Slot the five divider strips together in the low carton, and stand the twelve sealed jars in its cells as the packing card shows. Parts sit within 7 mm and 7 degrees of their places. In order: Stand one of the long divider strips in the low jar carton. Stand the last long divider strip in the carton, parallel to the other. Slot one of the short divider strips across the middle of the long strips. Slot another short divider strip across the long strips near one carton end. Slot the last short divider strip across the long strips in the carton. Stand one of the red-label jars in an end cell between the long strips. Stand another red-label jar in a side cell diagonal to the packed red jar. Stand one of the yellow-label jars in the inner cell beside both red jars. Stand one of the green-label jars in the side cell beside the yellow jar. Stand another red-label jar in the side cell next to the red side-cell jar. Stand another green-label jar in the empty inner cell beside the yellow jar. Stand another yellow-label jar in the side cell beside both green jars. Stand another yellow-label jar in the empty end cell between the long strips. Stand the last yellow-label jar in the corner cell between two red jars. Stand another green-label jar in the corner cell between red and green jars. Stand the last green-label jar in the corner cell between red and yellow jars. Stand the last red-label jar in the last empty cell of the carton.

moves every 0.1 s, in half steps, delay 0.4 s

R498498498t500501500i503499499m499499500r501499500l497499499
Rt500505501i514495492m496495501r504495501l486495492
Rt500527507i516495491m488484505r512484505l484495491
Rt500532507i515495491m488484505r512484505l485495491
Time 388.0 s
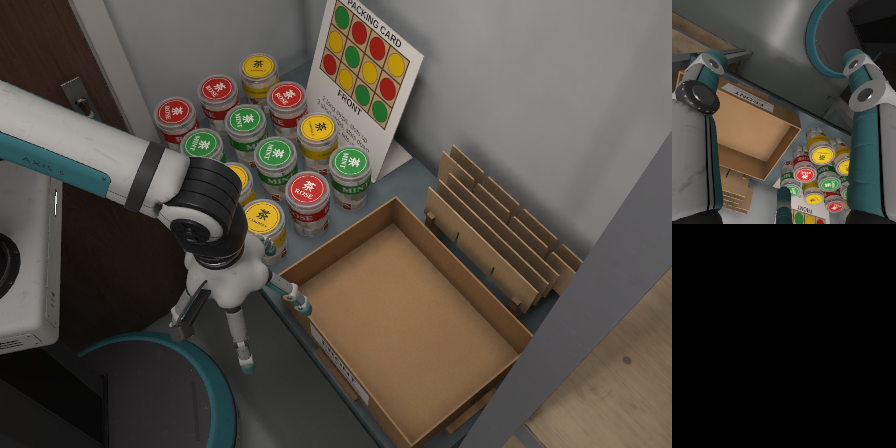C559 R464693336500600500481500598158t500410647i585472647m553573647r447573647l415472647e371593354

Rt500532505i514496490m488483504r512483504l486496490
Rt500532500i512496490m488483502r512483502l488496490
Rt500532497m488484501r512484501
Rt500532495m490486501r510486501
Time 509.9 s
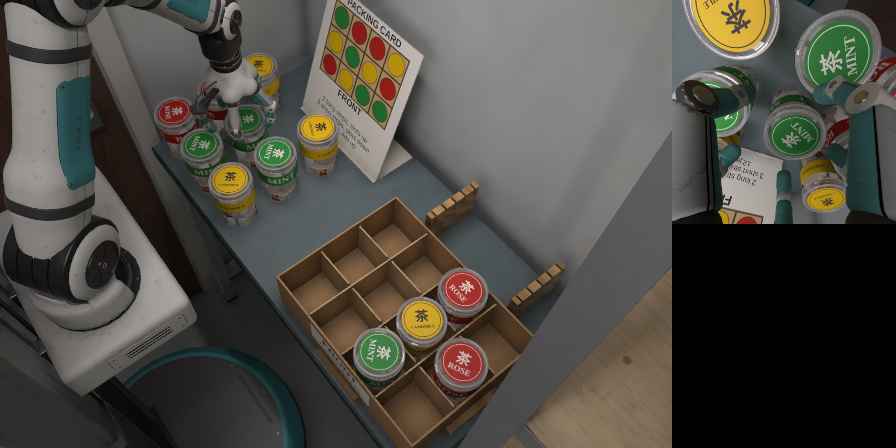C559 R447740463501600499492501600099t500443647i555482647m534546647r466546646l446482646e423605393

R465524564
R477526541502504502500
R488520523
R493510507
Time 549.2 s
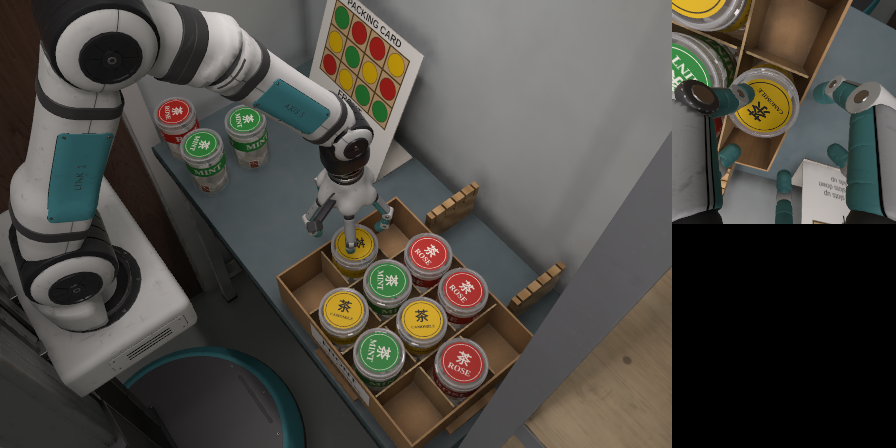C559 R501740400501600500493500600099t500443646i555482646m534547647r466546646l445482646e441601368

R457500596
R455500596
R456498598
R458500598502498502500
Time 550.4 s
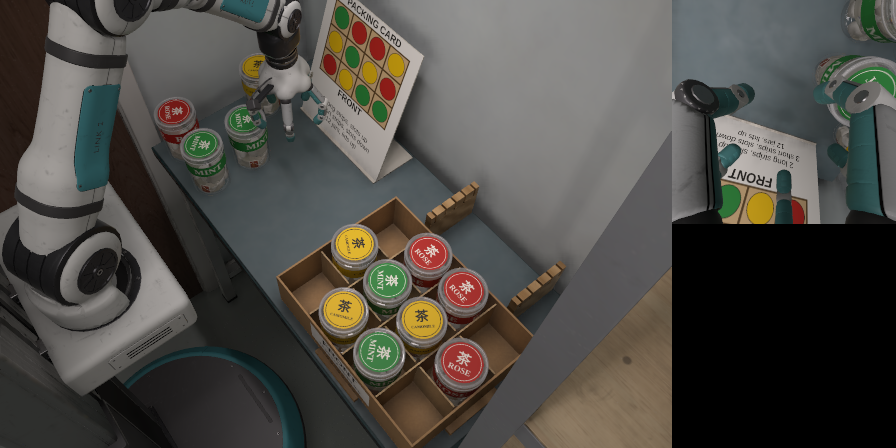C559 R473740464501600500493500600099t500443646i555482646m534547647r466546646l445482646e433611397

R457502594
R463514582
R470524567
R480526545
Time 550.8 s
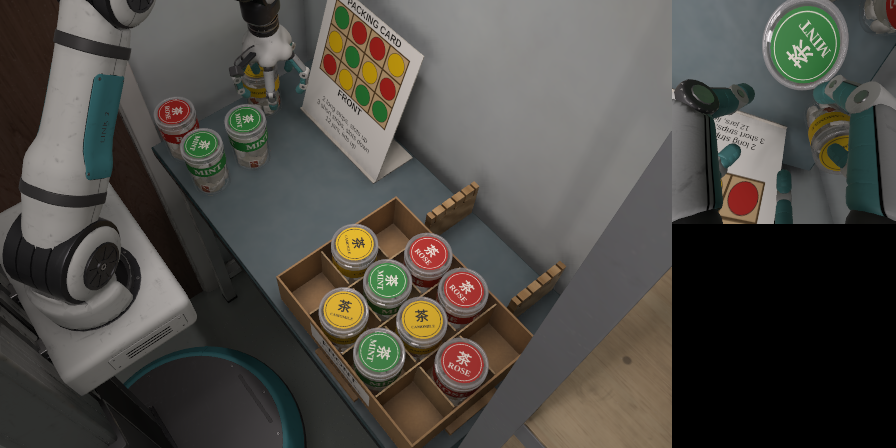C559 R463740485500600499494501600099t500443646i555482646m534547647r466546646l445482646e431619408

R488520525
R495510507
hold
hold
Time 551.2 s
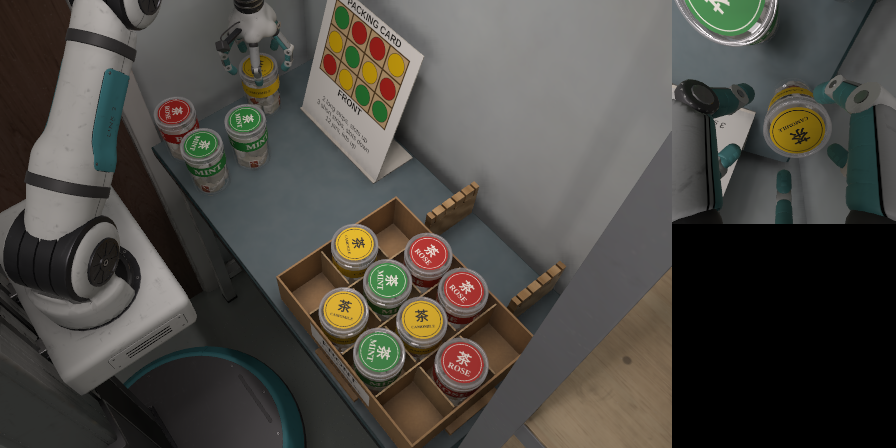C559 R455744503500600499494501600099t500443646i555482646m534547647r466546646l445482646e428630419

hold
hold
hold
hold
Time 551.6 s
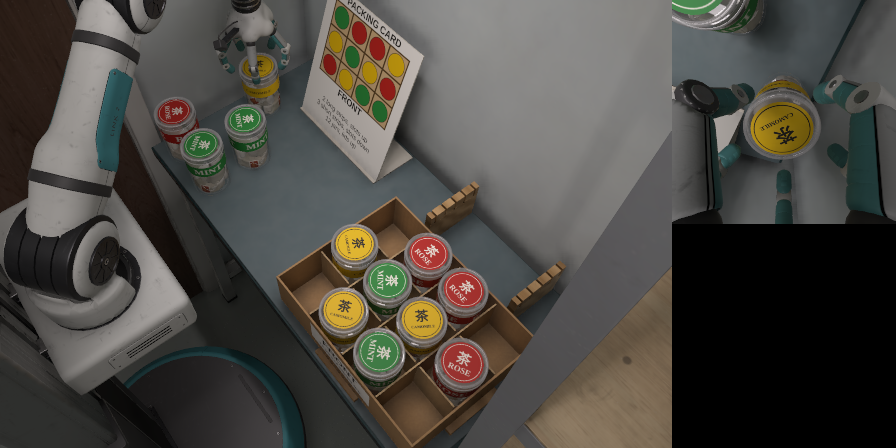C559 R453747507500600499494501600099t500443646i555482646m534547647r466546646l445482646e428633422

R501496496
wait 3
R502510498t500504500i497501500m498497500r502497500l503501500
R502522498t500505500i495502500m497496500r503496500l505501500
R502524498t500505500r503496500
R502516498t500505500i495502500m497496500r503496500l505501500
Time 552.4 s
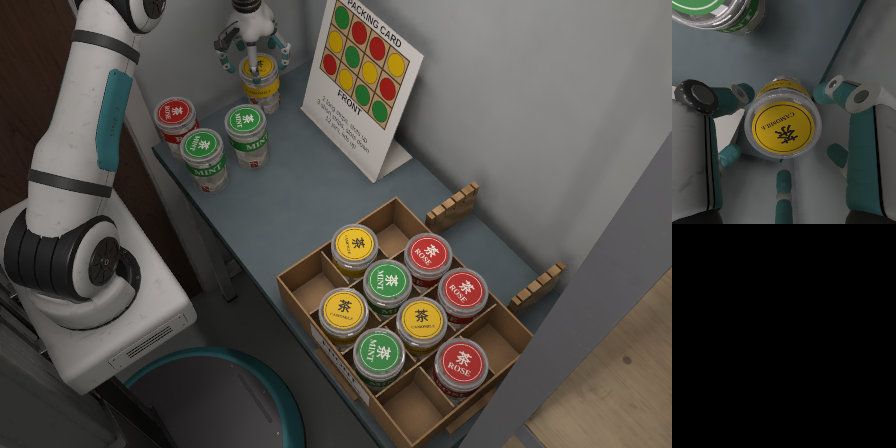C559 R454746507500600500494500600099t500443646i555482646m534547647r466546646l445482646e428633422

R499508496t500505500i495502500m497496500r503496500l505502500
R499498496t500505500i495502500m497496500r503496500
R499482496t500505500i495501500m497496500r503496500l505502500
R501470494t500501500i499500500m499499500r501499500l501500500
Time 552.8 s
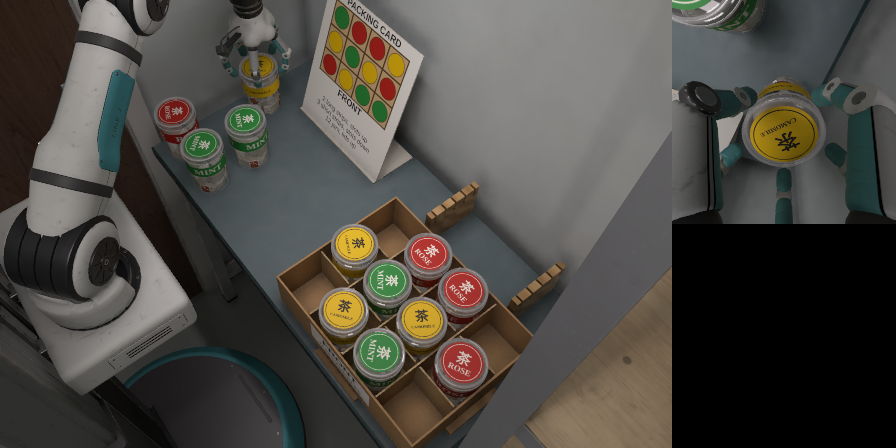C559 R454750507500600499494500600093t500446646i552483646m532544647r468544646l448483646e428635423

R512466479502502500500t500504499i493502499m496494499r504494499l507502499
R525466461t500509498i487504497m492489497r508489497l513504497
R541466437500506500500t500512497i483505496m490485496r510486496l516505496
R552464421500508500500m490486496
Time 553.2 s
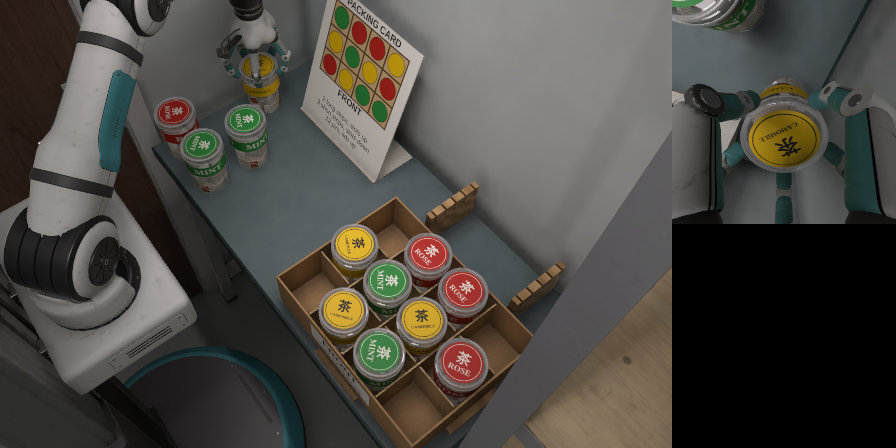C559 R454751507500600500493500600085t500451647i548485647m530541647r470541647l452484647e428635423

R558464409500508500500
R560464407498508500500
R560464409498510498500
R560464409500508498500
